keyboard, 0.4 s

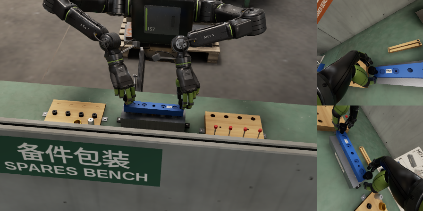R -91 931 1054, -1 100 0, 48 0 -88, 42, tips 15 18 124, 24 76 125, 6 75 125, -10 40 66, -21 39 59. L 131 931 1035, -1 100 0, -35 0 94, 42, tips 15 -18 124, 24 -75 125, 6 -76 125, -10 -40 66, -22 -39 60. Base. Camera 1869, 3 68 73, 100 -4 0

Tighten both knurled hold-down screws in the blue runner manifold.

R> q14 l1 L> a1 q14
